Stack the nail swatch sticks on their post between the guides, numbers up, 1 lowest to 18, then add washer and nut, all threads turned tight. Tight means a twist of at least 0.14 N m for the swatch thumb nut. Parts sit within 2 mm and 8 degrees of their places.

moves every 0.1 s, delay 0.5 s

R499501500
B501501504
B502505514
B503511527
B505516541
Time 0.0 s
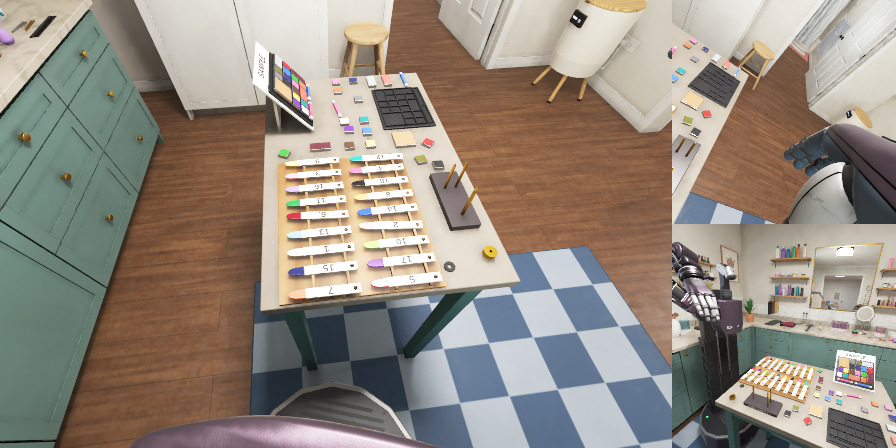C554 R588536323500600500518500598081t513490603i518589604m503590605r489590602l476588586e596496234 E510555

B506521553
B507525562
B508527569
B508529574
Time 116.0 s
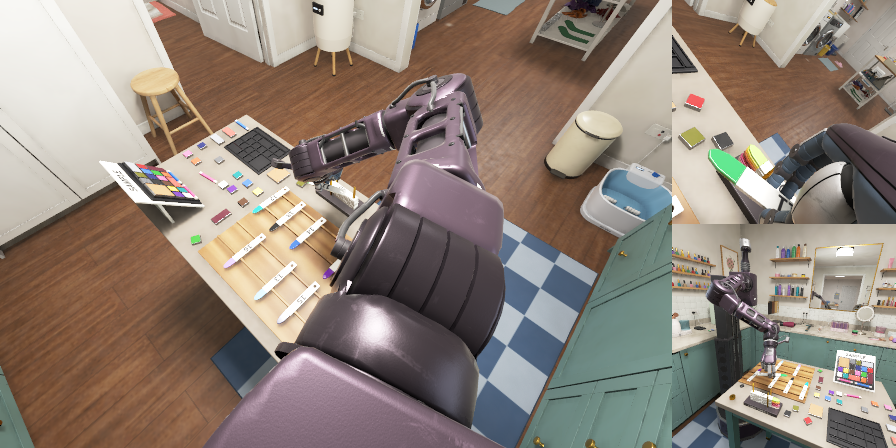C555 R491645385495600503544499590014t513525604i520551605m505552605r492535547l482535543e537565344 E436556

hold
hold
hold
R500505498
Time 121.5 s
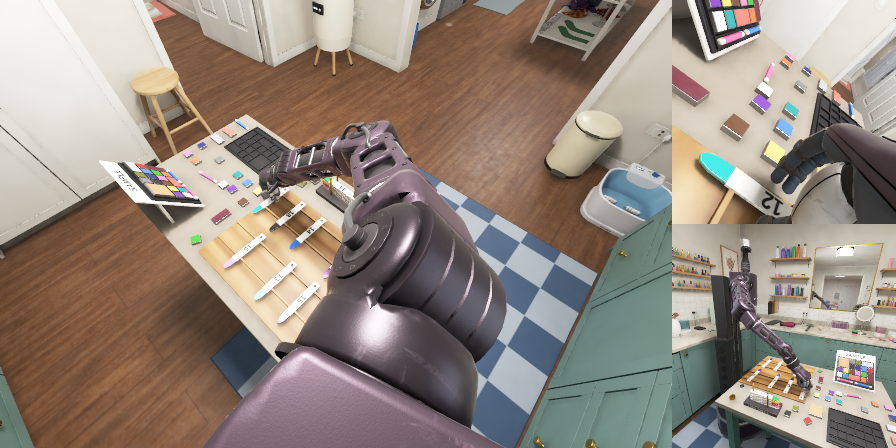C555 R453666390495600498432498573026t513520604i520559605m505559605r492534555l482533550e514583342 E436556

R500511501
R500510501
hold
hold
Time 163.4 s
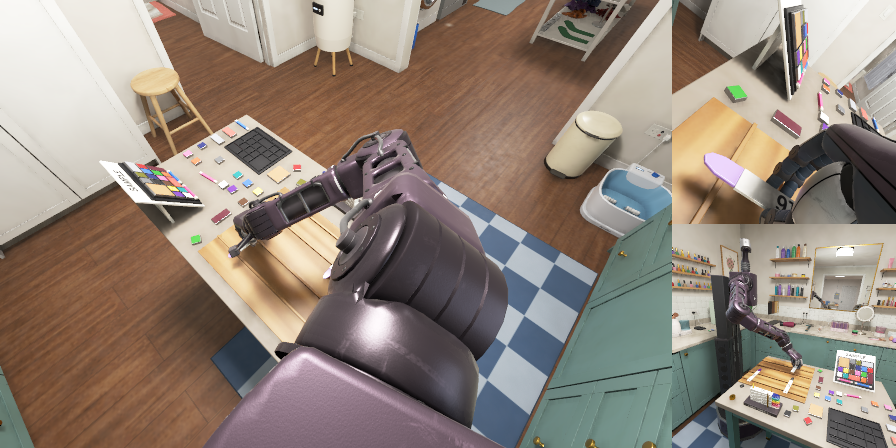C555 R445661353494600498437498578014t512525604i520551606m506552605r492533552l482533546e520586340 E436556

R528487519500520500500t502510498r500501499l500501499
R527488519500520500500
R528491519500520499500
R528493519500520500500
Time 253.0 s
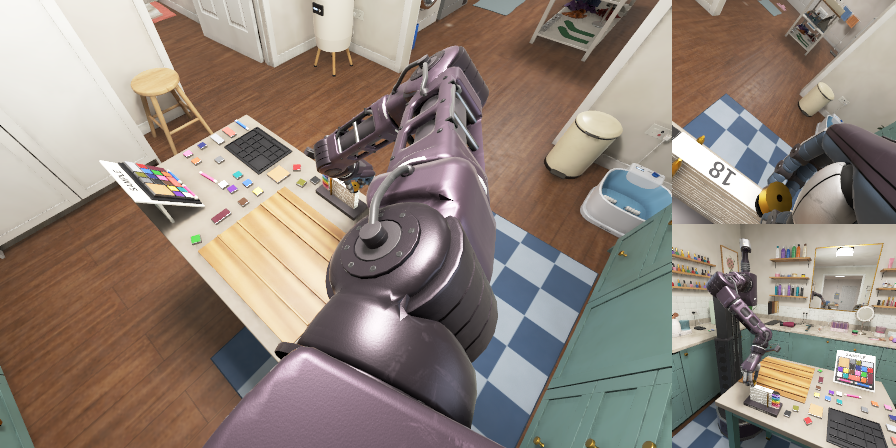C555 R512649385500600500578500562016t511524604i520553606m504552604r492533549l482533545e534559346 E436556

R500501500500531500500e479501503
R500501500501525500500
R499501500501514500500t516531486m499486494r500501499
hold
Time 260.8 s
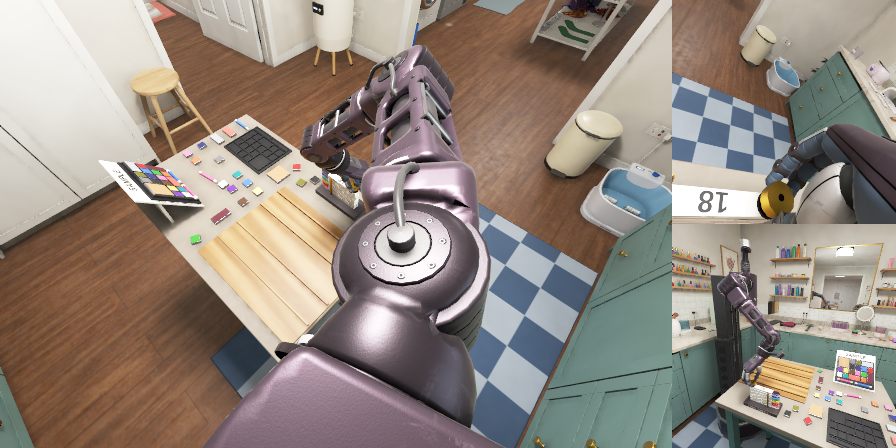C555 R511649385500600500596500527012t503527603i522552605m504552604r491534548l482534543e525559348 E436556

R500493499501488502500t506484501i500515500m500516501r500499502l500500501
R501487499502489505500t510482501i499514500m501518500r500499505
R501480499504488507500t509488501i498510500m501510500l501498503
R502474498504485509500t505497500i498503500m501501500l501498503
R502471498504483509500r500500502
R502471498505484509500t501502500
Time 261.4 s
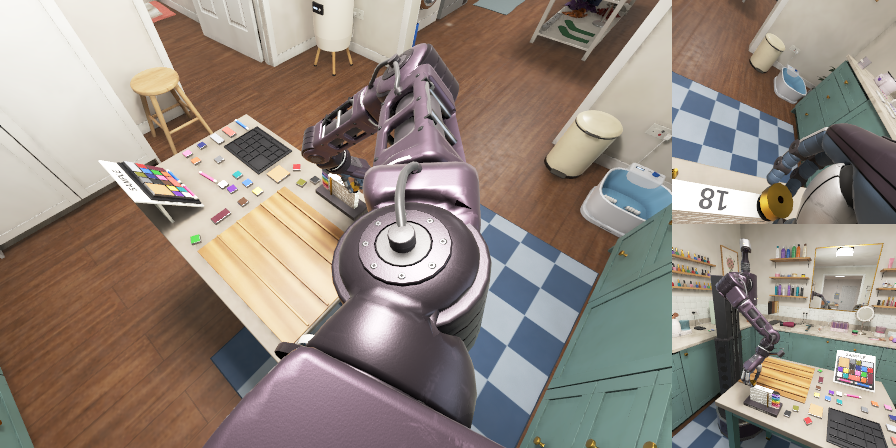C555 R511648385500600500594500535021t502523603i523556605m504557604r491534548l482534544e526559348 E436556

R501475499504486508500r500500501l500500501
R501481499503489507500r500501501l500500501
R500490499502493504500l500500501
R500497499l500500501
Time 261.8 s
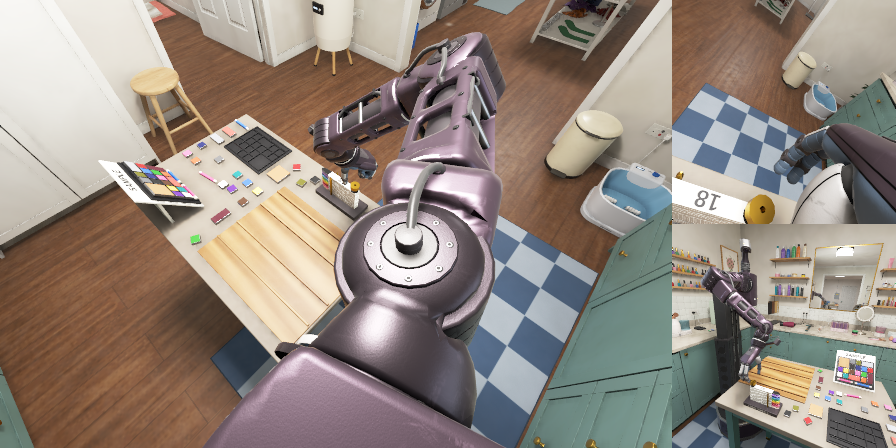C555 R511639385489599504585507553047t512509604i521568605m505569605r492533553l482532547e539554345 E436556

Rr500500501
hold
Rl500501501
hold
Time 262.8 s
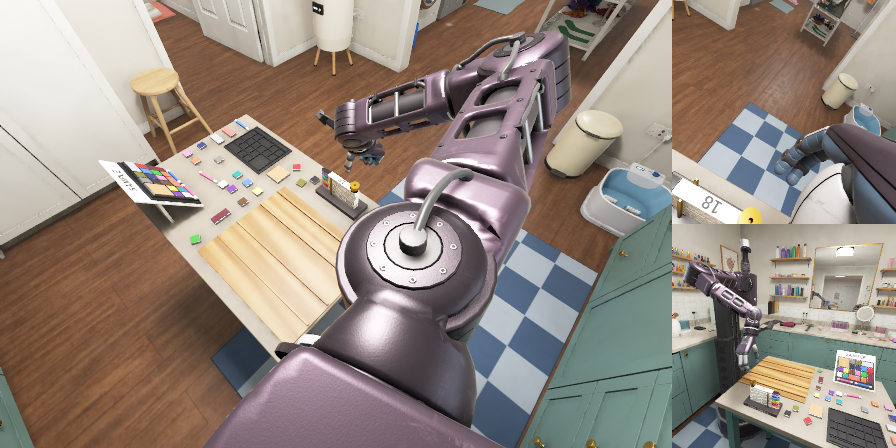C555 R511629385477597506572512569045t512511604i520568605m505568605r492534556l482533550e554550337 E436556

hold
hold
hold
hold
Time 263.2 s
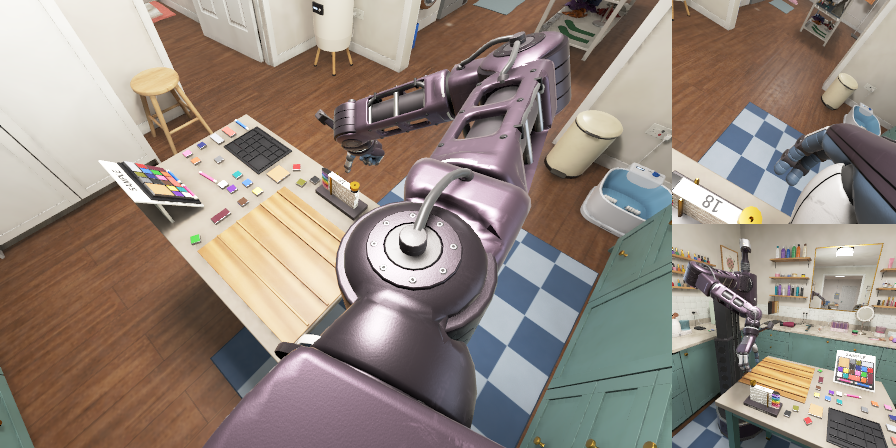C555 R511629385478597506572512569045t512511604i520568605m505568605r492534556l482533550e554550337 E436556

hold
hold
hold
hold
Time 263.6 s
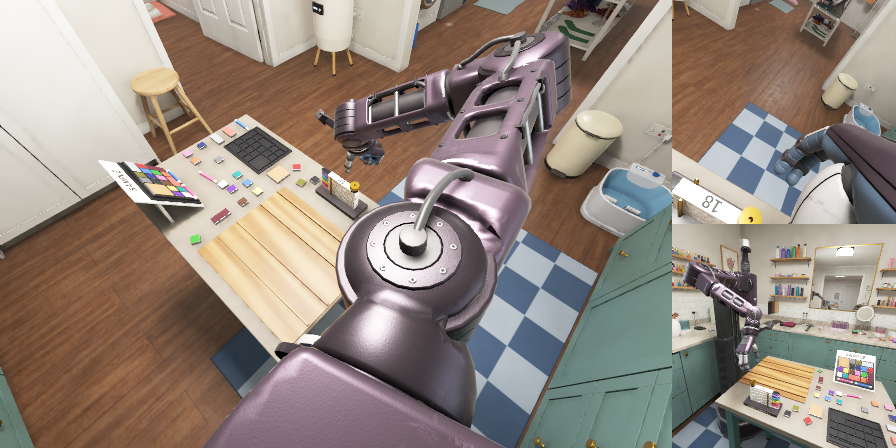C555 R511629385477597506572512569045t512511604i520568605m505568605r492534556l482533550e554550337 E436556

hold
hold
hold
hold
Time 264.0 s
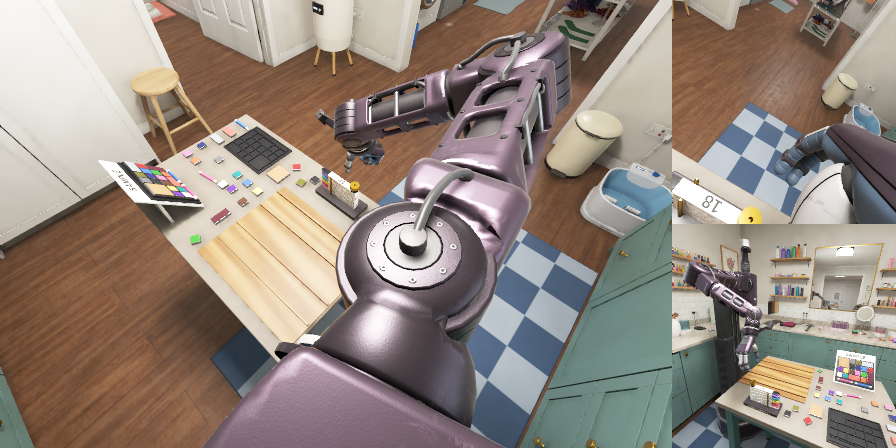C555 R511629385477597506572512569045t512511604i520568605m505568605r492534556l482533550e555550337 E436556

done
